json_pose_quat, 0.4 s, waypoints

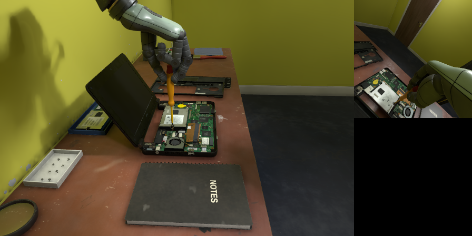R 269 479 161, 1 -7 -100, 17 -98 7, 4, tips 20 44 148, 30 66 150, 8 70 150, -14 52 67. Camera -289 379 359, 86 13 -49, 13 -99 -4
{"arm": {"position": [0.269, 0.479, 0.161], "rotation": [0.036, 0.996, 0.086, 0.004], "gripper": 0.004, "thumb": [0.020, 0.044, 0.148], "index": [0.030, 0.066, 0.150], "middle": [0.008, 0.070, 0.150], "ring": [-0.014, 0.052, 0.067]}}

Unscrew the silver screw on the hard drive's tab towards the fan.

{"arm": {"position": [0.269, 0.478, 0.159], "rotation": [0.036, 0.995, 0.089, 0.004], "gripper": 0.000, "thumb": [0.022, 0.061, 0.142], "index": [0.029, 0.058, 0.147], "middle": [0.007, 0.059, 0.145], "ring": [-0.014, 0.051, 0.068]}}
